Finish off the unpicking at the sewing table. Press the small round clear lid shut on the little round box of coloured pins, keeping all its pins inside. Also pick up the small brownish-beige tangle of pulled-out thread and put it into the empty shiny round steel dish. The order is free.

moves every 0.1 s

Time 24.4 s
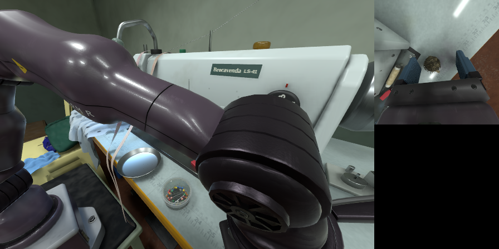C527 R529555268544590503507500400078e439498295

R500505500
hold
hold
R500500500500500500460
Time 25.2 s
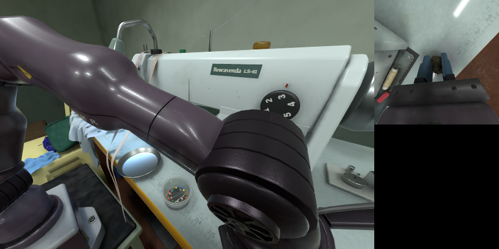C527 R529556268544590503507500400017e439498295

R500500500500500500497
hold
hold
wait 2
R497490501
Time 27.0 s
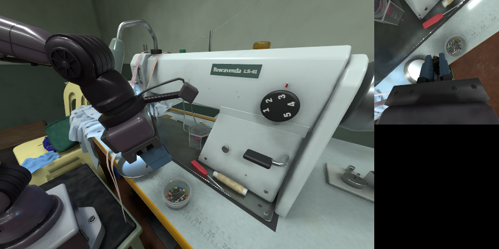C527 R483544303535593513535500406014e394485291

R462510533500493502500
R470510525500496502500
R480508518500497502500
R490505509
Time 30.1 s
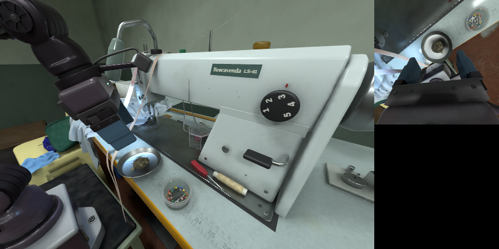C527 R466534310533593515541500409080e377488284

hold
R500500500
hold
hold
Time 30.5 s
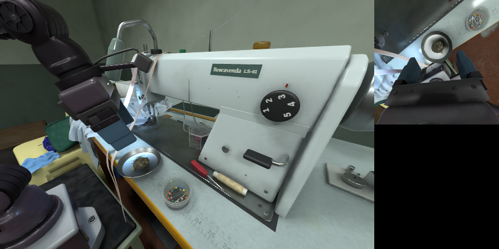C527 R466534310533593515541500409080e377488284

hold
hold
hold
hold
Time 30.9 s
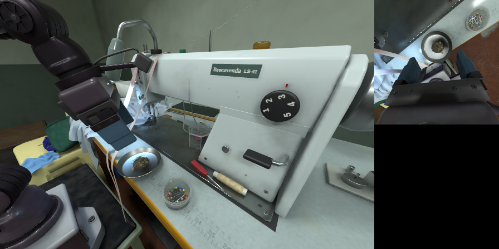C527 R466534310533593515541500409080e377488284

done
